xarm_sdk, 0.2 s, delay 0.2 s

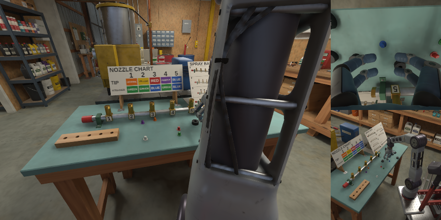R 521 -395 41, 6 -4 -100, 58 81 0, 36, tips 18 -26 130, 18 26 131, -18 26 131, -18 -26 130. Base. Head -47 27. Camera 312 124 366, 61 -65 -46, -73 -68 0
arm.set_servo_cartesian([521.5, -395.0, 40.6, 179.7, 4.0, 144.4])
arm.set_gripper_position(241)
arm.move_thumb(18.1, -26.1, 130.4)
arm.move_index(18.4, 25.7, 130.9)
arm.move_middle(-18.4, 25.6, 130.5)
arm.move_ring(-18.4, -25.8, 130.3)
base.move(0.0, 0.0, 0.0)
head.move(-46.8, 27.5)

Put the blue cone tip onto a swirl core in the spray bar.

arm.set_servo_cartesian([505.8, -389.0, 30.3, 179.6, 4.8, 144.4])
arm.move_thumb(18.1, -26.2, 130.4)
arm.move_index(18.4, 25.8, 130.8)
arm.move_middle(-18.4, 25.7, 130.4)
arm.move_ring(-18.4, -25.9, 130.3)
base.move(-0.2, 0.0, 0.0)
